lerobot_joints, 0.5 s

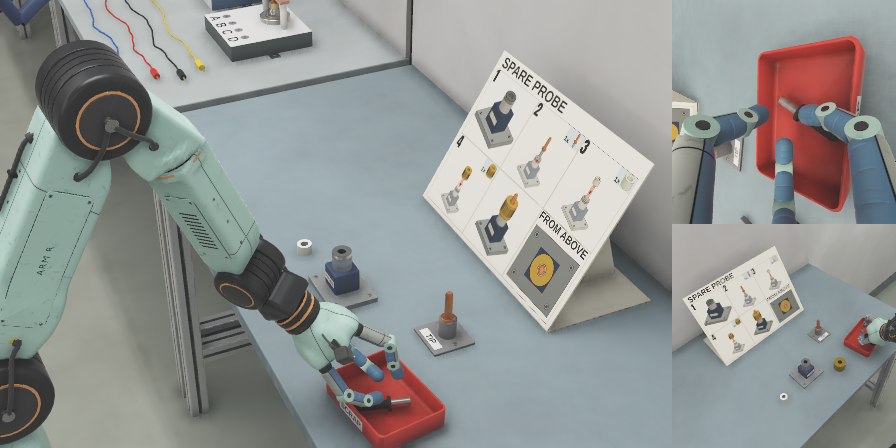R joints -18 10 137 -124 28 -30, 450 64 55, 67 -15 -73, -70 19 -68, 32, tips 0 -24 147, 21 12 147, -21 12 146. Torso joints 179. Camera 201 -1008 1066, 14 81 -56, 98 -19 -2
{"j1.pos": -18.2, "j2.pos": 10.2, "j3.pos": 136.5, "j4.pos": -123.9, "j5.pos": 28.2, "j6.pos": -29.5, "grip.pos": 22, "thumb_x.pos": 0.0, "thumb_y.pos": -24.1, "thumb_z.pos": 146.5, "index_x.pos": 20.6, "index_y.pos": 12.1, "index_z.pos": 146.5, "middle_x.pos": -20.6, "middle_y.pos": 11.9, "middle_z.pos": 146.4, "t1.pos": 179.2}

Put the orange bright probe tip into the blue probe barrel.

{"j1.pos": -24.4, "j2.pos": 2.2, "j3.pos": 130.2, "j4.pos": -83.0, "j5.pos": 30.5, "j6.pos": -73.2, "grip.pos": 23, "thumb_x.pos": 0.0, "thumb_y.pos": -23.4, "thumb_z.pos": 146.1, "index_x.pos": 21.0, "index_y.pos": 12.4, "index_z.pos": 146.3, "middle_x.pos": -21.0, "middle_y.pos": 11.7, "middle_z.pos": 145.9, "t1.pos": 179.3}
